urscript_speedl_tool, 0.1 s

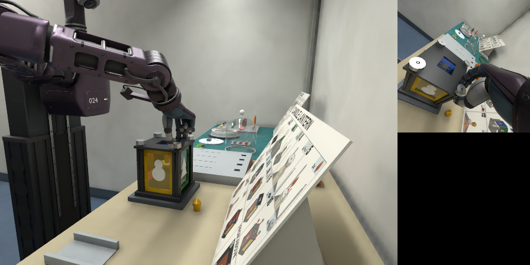R -53 152 608, 3 100 4, 43 -5 90, 27, tips 13 19 105, 20 59 105, 5 59 105, -9 34 55, -19 33 48. Base. Camera 287, 0 20 98, 100 -2 0

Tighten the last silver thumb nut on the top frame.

speedl(in_tool([0.000, 0.000, 0.000, -0.01, 0.00, -2.08]), a=5)
rq_move(171)
set_thumb([0.000, 0.000, 0.000])
set_index([0.000, 0.000, 0.000])
set_middle([0.000, 0.000, 0.000])
set_ring([0.000, 0.000, 0.000])
set_little([0.009, 0.000, 0.010])
set_base([0.000, 0.000, 0.00])
